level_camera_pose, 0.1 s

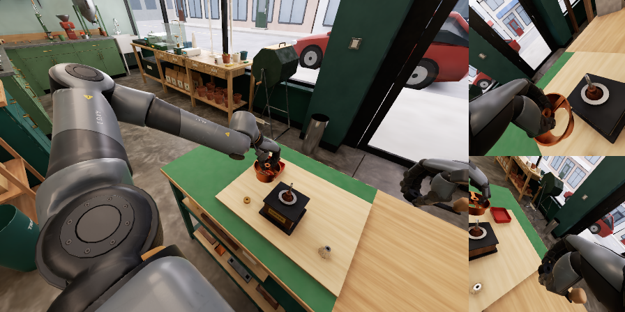R 415 332 241, 1 100 -1, 26 0 97, 17, tips 16 31 122, 25 66 124, 6 64 123, -14 43 57. L 123 458 470, 1 100 0, -87 0 -49, 15, tips 17 -32 123, 25 -64 124, 6 -63 124, -13 -42 57. Camera 1469, 0 66 75, 100 0 0
R604583310501600499526500597017t500500500i500500500m500500500r500500500 L531614367501600500413500451015t500500500i500500500m500500500r500500500

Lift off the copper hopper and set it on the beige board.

R604583310501600499526500597002t505535483i498478491m500484492 L527625373501600501411501454000t502486496i499508498m500506498
